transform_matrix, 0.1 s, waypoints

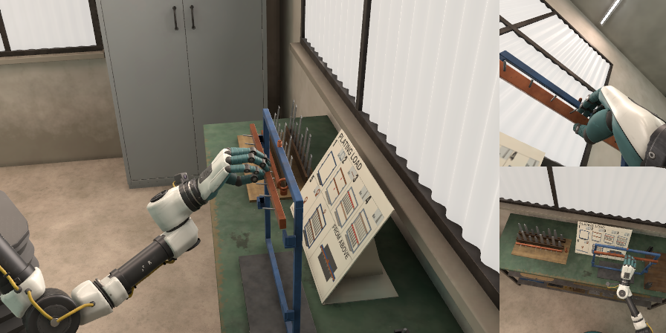R 571 -426 1152, 82 -55 -15, 12 -9 99, 17, tips 16 29 124, 21 60 125, 5 61 125, -12 60 121, -28 59 109. Base. Camera -36 -1129 1681, 55 68 -49, 77 -64 -3
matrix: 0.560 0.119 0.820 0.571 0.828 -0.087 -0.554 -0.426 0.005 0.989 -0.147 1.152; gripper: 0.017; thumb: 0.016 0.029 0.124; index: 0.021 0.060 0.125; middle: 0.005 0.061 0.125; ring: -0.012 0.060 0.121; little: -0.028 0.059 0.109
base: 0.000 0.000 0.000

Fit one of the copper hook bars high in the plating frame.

matrix: 0.560 0.133 0.818 0.581 0.828 -0.102 -0.551 -0.432 0.011 0.986 -0.167 1.154; gripper: 0.003; thumb: 0.021 0.069 0.104; index: 0.020 0.041 0.117; middle: 0.004 0.052 0.121; ring: -0.012 0.058 0.119
base: -0.001 0.000 -0.001
